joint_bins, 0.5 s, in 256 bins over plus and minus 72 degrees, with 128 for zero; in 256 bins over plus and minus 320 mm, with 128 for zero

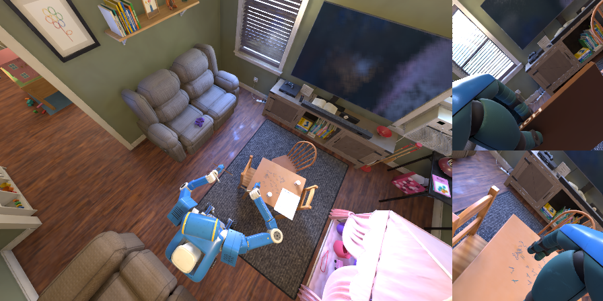R joints 57 61 -55 113 -131 76 -116, 583 -178 824, 0 0 -100, 100 0 0, 96, tips 15 -12 123, 21 106 124, 4 106 125. L joints 23 33 -14 129 12 -87 35, 564 187 869, 37 0 -93, -93 0 -37, 2, tips 15 -38 124, 21 -55 124, 5 -55 125. Torso joints 462. Base. Camera 125 -96 2292, 40 23 -89, 54 -84 3

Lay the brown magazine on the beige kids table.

128 128 128 128 128 128 128 255 128 128 128 128 128 128 128 128 128 128 128 128 128 128 128 128 0 128 128 128 128 128 128 128 128 128 128 120 108 128
